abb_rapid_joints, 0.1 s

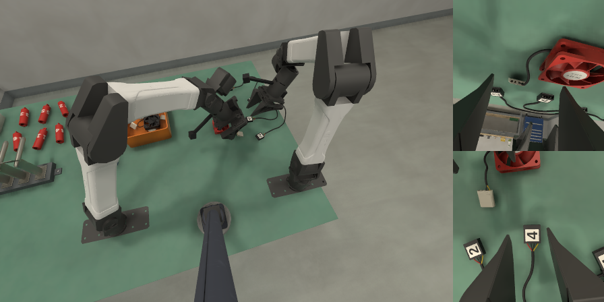R joints -6 15 111 61 64 77, 355 -217 61, -6 45 -89, 99 10 -2, 40. L joints 56 30 89 31 74 -26, 303 -115 35, 3 -55 -84, 100 6 -1, 74. Camera -97 -15 627, 46 -11 -88, -23 -97 0
T_ROB_R: MoveAbsJ [-6.0,14.6,111.1,61.4,63.9,77.0], vmax, fine, tool0;
T_ROB_R: g_MoveTo 40.3;
T_ROB_L: MoveAbsJ [56.2,30.1,89.3,31.2,73.6,-26.0], vmax, fine, tool0;
T_ROB_L: g_MoveTo 74.4;

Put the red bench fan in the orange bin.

T_ROB_R: MoveAbsJ [-7.5,10.6,106.3,69.6,63.8,76.4], vmax, fine, tool0;
T_ROB_L: MoveAbsJ [55.8,35.3,74.6,46.2,75.8,-31.2], vmax, fine, tool0;
T_ROB_L: g_MoveTo 74.6;
